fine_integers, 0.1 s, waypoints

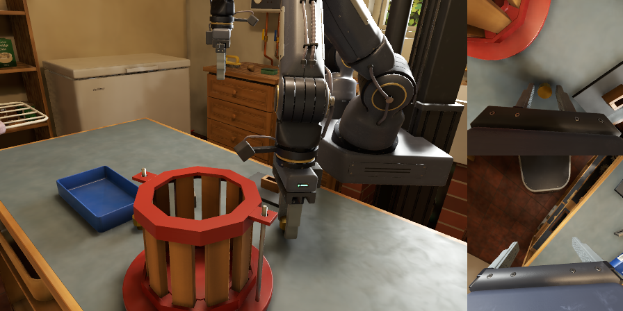R 444 -37 1022, 0 0 -100, 0 100 0, 110. L 300 461 839, 0 0 -100, 9 -100 0, 44. Base. Camera 402 954 1180, 0 -92 -40, -100 -1 3
44402,-3721,102215,-4,-31397,24,11000,30047,46115,83950,-31363,-1483,-6,4383,0,0,0

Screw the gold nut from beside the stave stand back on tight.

44396,-3756,102204,-4,-31407,12,11000,30031,46144,83966,-31432,-1411,-1,1583,2,-6,-3
